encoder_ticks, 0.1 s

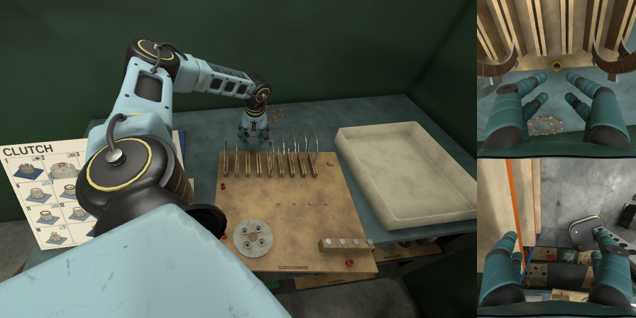R joints 84 118 -75 120 -83 97 23, 272 -500 271, -1 0 -100, -95 32 1, 112, tips 19 -66 131, 19 66 131, -19 66 131, -19 -66 131. L joints 96 77 -124 79 -88 59 146, 440 540 69, 5 7 -100, -80 60 0, 27, tips 18 22 131, 19 -22 131, -19 -21 131, -19 22 131. Torso joints 746. Base. Head 59 49. Camera 92 66 642, 34 56 -76, 86 -52 0
3003,3385,1195,3419,1107,3153,2306,112,19,-66,131,19,66,131,-19,66,131,-19,-66,131,3139,2923,635,2951,1050,2723,3711,27,18,22,131,19,-22,131,-19,-21,131,-19,22,131,746,0,0,2048,2717,2611

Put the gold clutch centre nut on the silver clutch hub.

3003,3384,1195,3419,1107,3153,2306,112,19,-66,131,19,66,131,-19,66,131,-19,-66,131,3102,2892,631,2905,1080,2687,3689,28,18,22,131,19,-22,131,-19,-22,131,-19,22,131,746,0,0,2048,2715,2611
